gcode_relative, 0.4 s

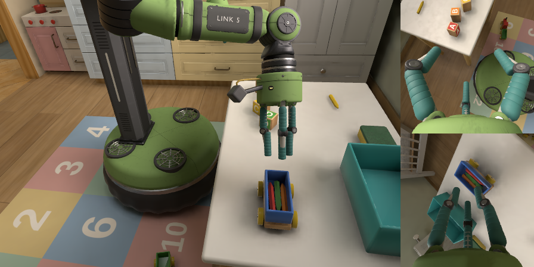R 468 -544 652, 7 -52 -85, -91 32 -28, 33. L 307 71 673, 34 -68 -64, -72 -63 28, 102. Camera 409 -967 1016, -17 77 -61, 98 17 -6

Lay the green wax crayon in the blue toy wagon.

T1 G91 G1 X-10.2 Y33.9 Z35.2 A-7.1 B-0.7 C8.9 S101.8
